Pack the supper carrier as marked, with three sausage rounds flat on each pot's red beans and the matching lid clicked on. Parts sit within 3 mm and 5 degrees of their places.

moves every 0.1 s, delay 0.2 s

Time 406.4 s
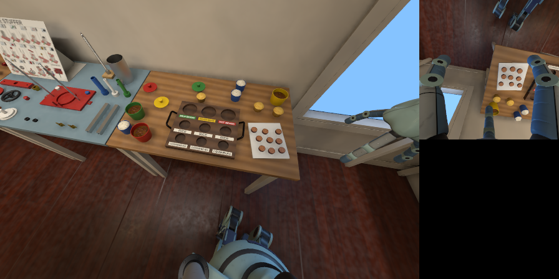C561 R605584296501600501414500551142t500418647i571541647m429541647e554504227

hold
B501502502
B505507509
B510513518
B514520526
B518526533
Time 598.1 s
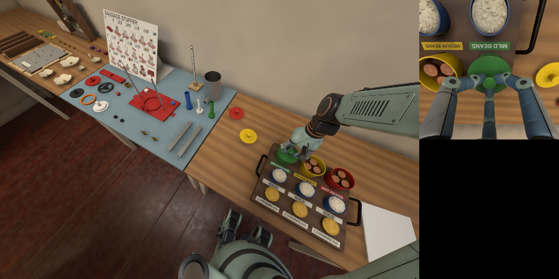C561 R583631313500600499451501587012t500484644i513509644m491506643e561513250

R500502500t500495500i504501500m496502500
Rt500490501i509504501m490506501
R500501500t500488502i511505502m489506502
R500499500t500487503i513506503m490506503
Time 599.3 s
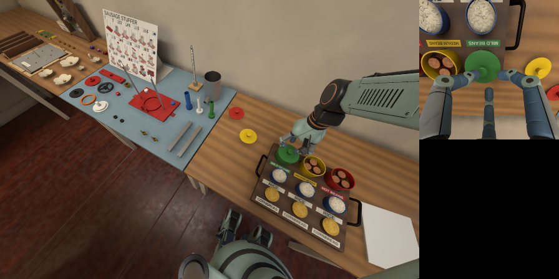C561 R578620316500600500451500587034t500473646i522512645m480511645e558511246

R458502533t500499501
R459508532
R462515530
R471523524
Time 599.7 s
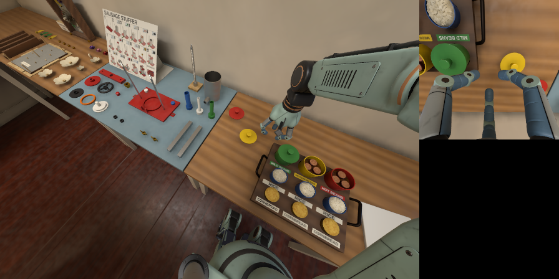C561 R561619330500600499451501587039t500472646i523514646m476514646e554515254

R482529515
R491526508
R497517503
R499509500
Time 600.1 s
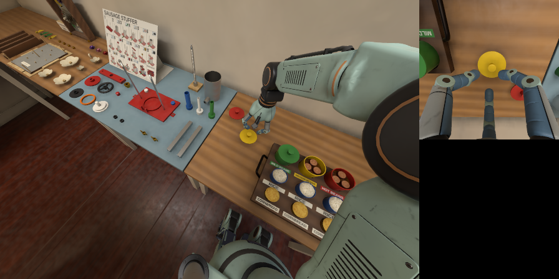C561 R548628340500600499451501587039t500472647i524514646m476514647e550522266

hold
hold
hold
R502508500
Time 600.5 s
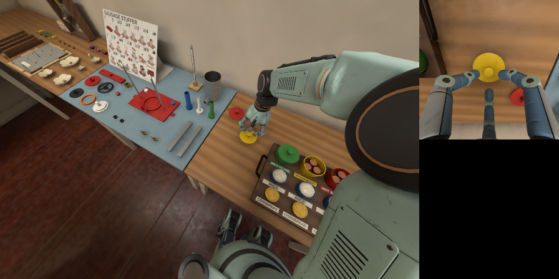C561 R547633341500600500451500587039t500472647i524514646m476514647e550524268

R503518501501500500500
R502524501
R500524500
R500518500
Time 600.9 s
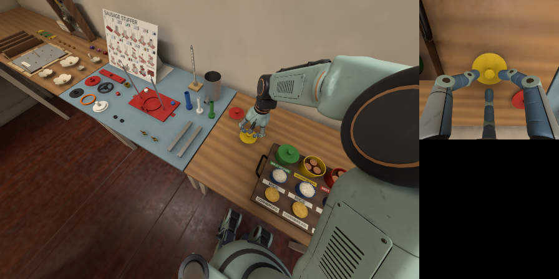C561 R548638341500600501451499587039t500472647i524514646m476514647e550525269

R500512500
R500506500
hold
hold
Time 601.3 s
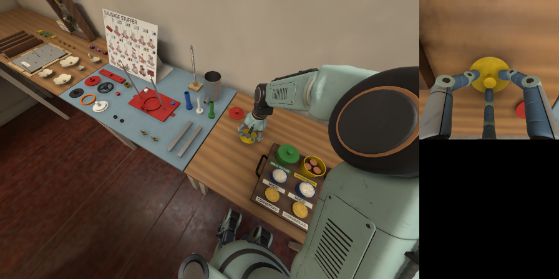C561 R548645341500600501451499587039t500472647i524514646m476514647e550528273

hold
Rt500512500i490494500m510494500
hold
Rt500512500i490494500m510494500
Rt500504498i495497498m505497498
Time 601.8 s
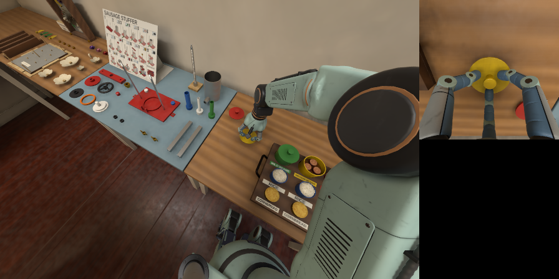C561 R548645341500600501451499587029t500478647i520512647m480512647e550528273

Rt500508496i491494495m510494495
Rt500512494i485491491m515491491
R500494500m515492491
R500485500t500511495
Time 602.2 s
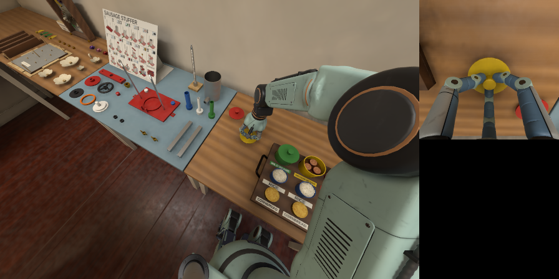C561 R548645341500600501451499587014t500485646i513508646m487508646e550528273

R500473500m514492492
R501461499
R507456495t500510495
R515456488
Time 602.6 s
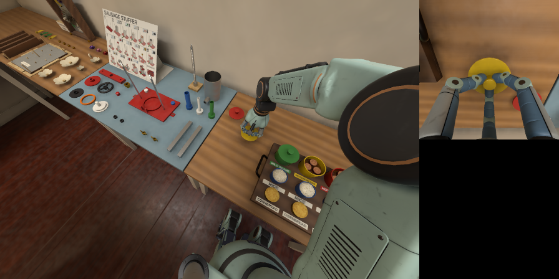C561 R548636341500600501451499587013t500486645i513508645m487508645e550526270

R525462481
R533474475
R538484471
R540492470
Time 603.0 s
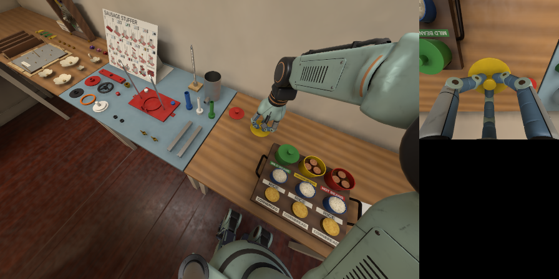C561 R556619335500600501451499587013t500486645i513508645m487508645e552517259

R542497469
R542499469
R541500469
R541500469
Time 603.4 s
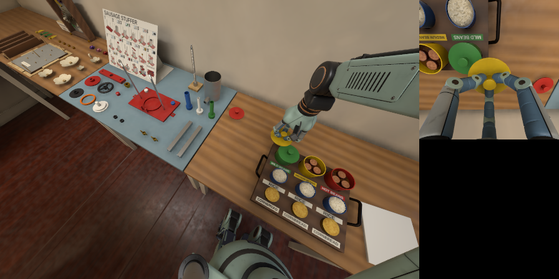C561 R574616322499600501451499587013t500486645i513508645m487508645e556512248

R542502469499500500500
R541504469
R538506472
R533510475
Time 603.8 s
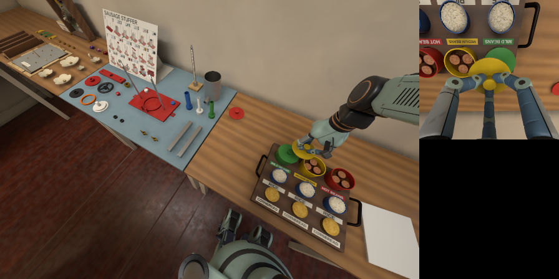C561 R592616308499600501451499587013t500486645i513508645m487508645e559509241

R524513482
R514514490
R505510497
hold
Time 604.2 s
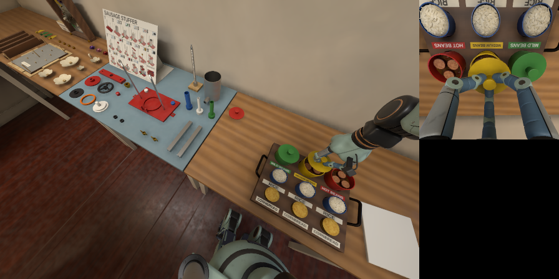C561 R605621298499600500451499587013t500486645i513508645m487508645e563509240

hold
hold
R500505500
R500511500500500499500
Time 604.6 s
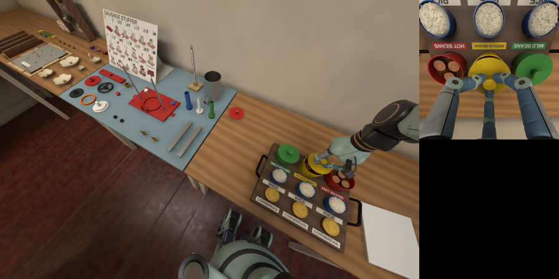C561 R605623298500600500451500587013t500486645i513508645m487508645e564510241

R501515500
R500514500
R500510499
R500506500
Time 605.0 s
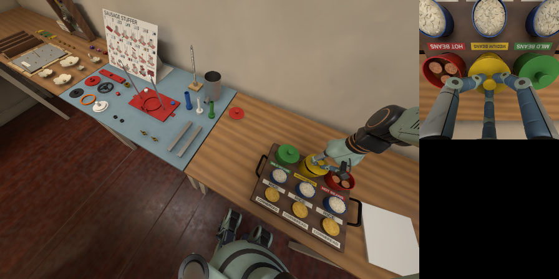C561 R606628298500600500451500587013t500486645i513508645m487508645e565511242

R500504500
R500505500
R500506500
R500509500i486493492m513491492
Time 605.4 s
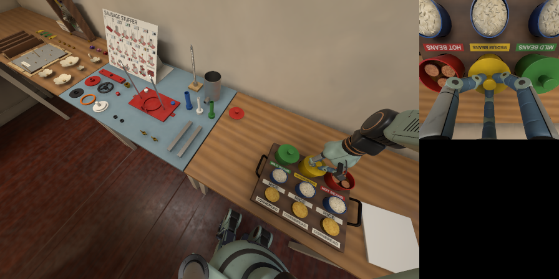C561 R606630298501600500451500587013t500486645i513507645m487508645e566512244

R500511500
R500512500
R500512500
hold
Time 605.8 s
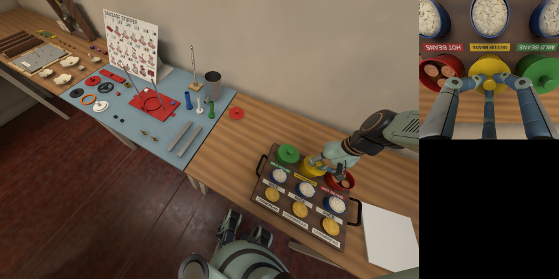C561 R606630298501600501451500587013t500486645i513508645m487508645e566512244

hold
R500507500t500505498i493496497m507496497
R500503500t500500501i499500500m501500500
R500502500t500498500i502501500m498501500
Rt500496500i503502500m496502500
Rt500489500i509505500m491505500
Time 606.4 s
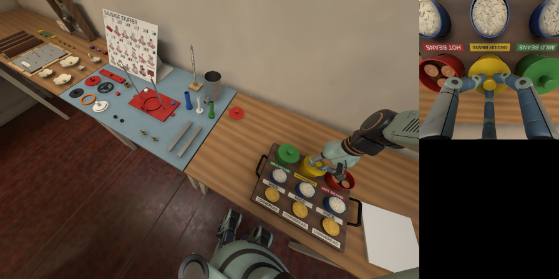C561 R606630298501600500451500587015t500486645i514508645m486508645e566512244

Rt500486501i511506501m489506501
R500500500t500485502i513507502m488507502
R500497500t500487503i511506503m489506503
R500489500t500491502i509504502m491504502
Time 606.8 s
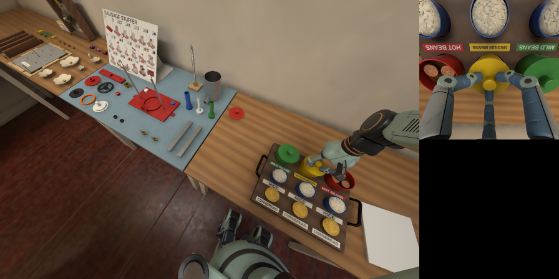C561 R606630298501600500451500587031t500476645i520512645m480512644e566512244

R499480502t500501500i499499500m501499500
R490476510t500510497i488493496m512493496
R480478521t500505500i495498500m504498500
R473484532t500503499i496498499m504498499
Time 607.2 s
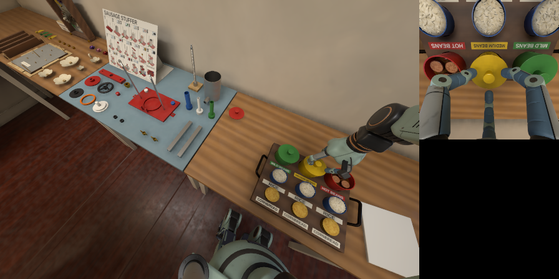C561 R605624299501600500451500587047t500468647i528516646m473515646e564511242

R467492539t500497501i503502501m497502501
R465498540t500500501i502501501m498501501
R465499540500499501500t500500501
R464500540
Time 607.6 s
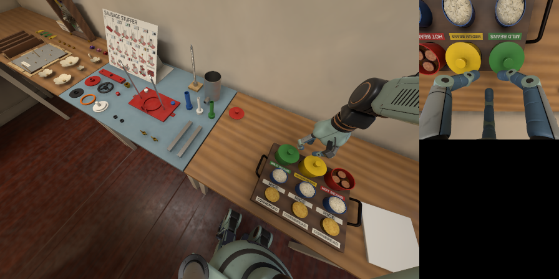C561 R592619313501600500451501587038t500472646i523513646m477513645e561511244

R465501540
R465501540
R465500540
R465500540
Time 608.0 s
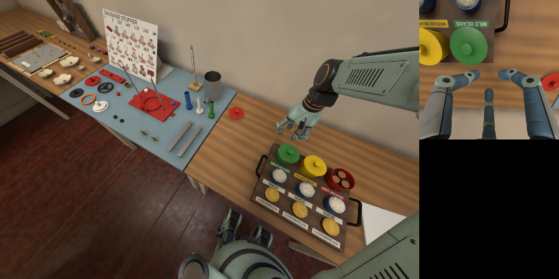C561 R577618331500600499451501587040t500472647i524514647m476514646e559516254

R465501540
R465501540
R465500540
R465501540500500501500
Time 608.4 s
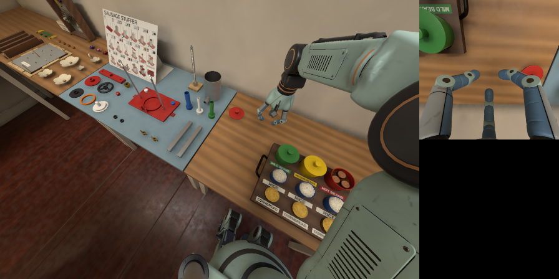C561 R560618350500600499451501587040t500472647i524514647m476514646e554526270

R465504540
R466510539
R468516537
R474523529
